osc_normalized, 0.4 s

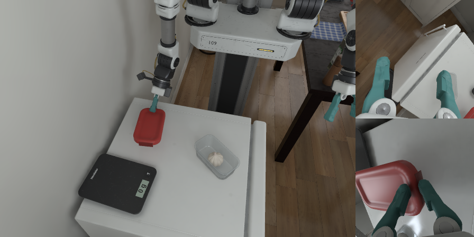R 388 -290 80, 50 -19 -85, -87 -12 -48, 13. L 490 273 302, 40 9 -91, 47 -87 12, 72. Camera 1021 -50 798, -64 -14 -76, -23 97 1

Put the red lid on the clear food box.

[0.284, 0.481, 0.213, -0.091, 0.176, 0.489, 1.00, 0.000, 0.002, -0.001, 0.000, 0.000, 0.000, -1.00]
